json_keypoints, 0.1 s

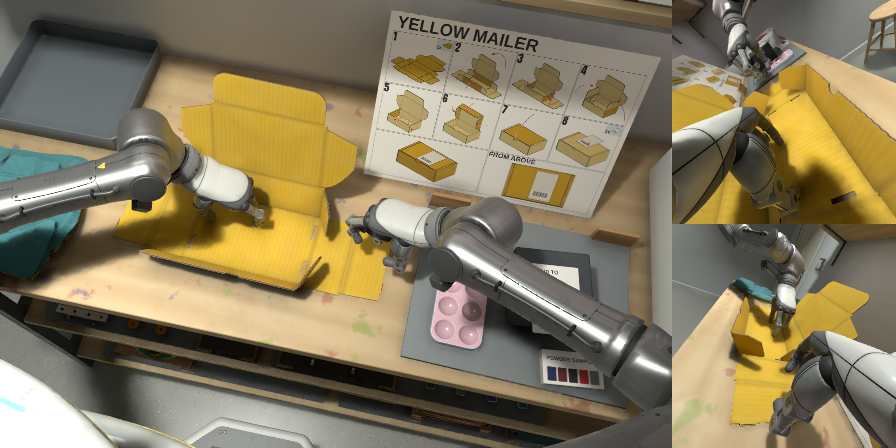R 500 -185 60, -10 23 -97, 44 88 16, 27, tips 15 21 123, 17 81 124, 7 47 80, -11 44 71. L 532 65 16, 1 0 -100, -8 100 0, 44, tips 12 -10 131, 16 -92 133, 7 -47 80, -11 -44 71. Base. Camera 101 -188 969, 43 7 -90, 20 -98 2
{"right": {"points": [511.9, -213.0, 176.3, 489.7, -206.1, 56.3, 510.6, -164.7, 64.0], "thumb": [14.7, 20.7, 122.5], "index": [16.6, 81.0, 124.1], "middle": [6.7, 46.7, 80.5], "ring": [-10.7, 43.5, 71.3]}, "left": {"points": [530.6, 65.0, 136.0, 529.1, 96.9, 16.1, 534.0, 33.4, 16.0], "thumb": [12.1, -9.5, 131.4], "index": [16.3, -91.6, 132.5], "middle": [6.8, -47.1, 80.4], "ring": [-10.6, -43.6, 71.2]}, "base": [0.0, 0.0, 0.000]}

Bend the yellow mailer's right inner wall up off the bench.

{"right": {"points": [507.5, -215.3, 162.3, 495.6, -218.7, 40.7, 503.6, -172.7, 47.8], "thumb": [14.8, 20.6, 122.5], "middle": [6.8, 46.7, 80.6], "ring": [-10.7, 43.7, 70.5]}, "left": {"points": [531.3, 66.6, 125.4, 529.0, 100.7, 5.4, 534.4, 32.4, 5.4], "thumb": [12.2, -8.0, 132.0], "index": [15.3, -97.3, 132.8], "middle": [6.8, -47.1, 80.6]}}
